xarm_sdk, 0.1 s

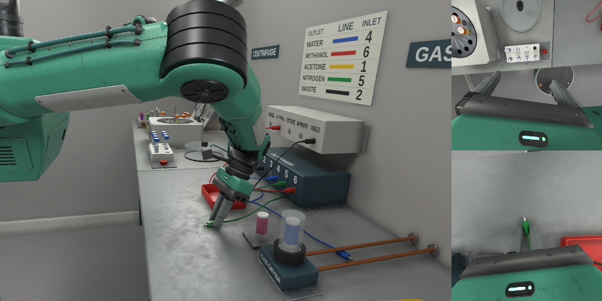R 512 -201 15, -39 -5 -92, -14 99 0, 14. L 402 397 309, 10 -2 -99, -25 -97 0, 110. Base. Camera 315 -828 360, 31 92 -25, 95 -30 6
right.set_servo_cartesian([512.3, -200.9, 15.0, 180.0, -23.1, -172.2])
right.set_gripper_position(105)
left.set_servo_cartesian([402.1, 397.3, 309.0, -179.8, -5.9, -14.5])
left.set_gripper_position(850)
base.move(0.0, 0.0, 0.0)

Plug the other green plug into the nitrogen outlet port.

right.set_servo_cartesian([512.6, -201.3, 39.2, 180.0, -22.9, -172.2])
right.set_gripper_position(0)
left.set_servo_cartesian([402.3, 397.2, 309.0, -179.8, -5.9, -14.5])
base.move(-0.1, 0.0, 0.0)
